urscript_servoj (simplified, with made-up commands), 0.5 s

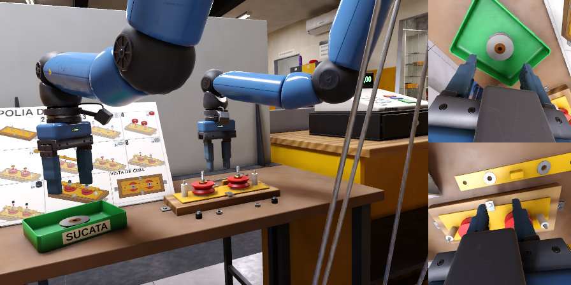R joints -5 14 86 0 -100 29, 520 -174 81, 0 0 -100, -40 -92 0, 39. L joints -1 24 76 0 -100 23, 579 205 103, 0 0 -100, 37 -93 0, 70. Torso joints 764. Base. Camera -65 460 245, 68 -72 -12, -73 -68 -5
right: servoj([-0.0931, 0.2426, 1.5079, 0.0040, -1.7519, 0.5041])
right: rq_move(149)
left: servoj([-0.0207, 0.4163, 1.3198, -0.0007, -1.7397, 0.3949])
left: rq_move(66)
set_torso([0.764])
set_base([0.000, 0.000, 0.0000])

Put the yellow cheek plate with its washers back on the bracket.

right: servoj([0.0088, 0.2740, 1.3970, -0.0007, -1.6691, 0.4015])
left: servoj([-0.0203, 0.4157, 1.3207, -0.0008, -1.7401, 0.3945])
set_base([0.000, 0.000, 0.0001])
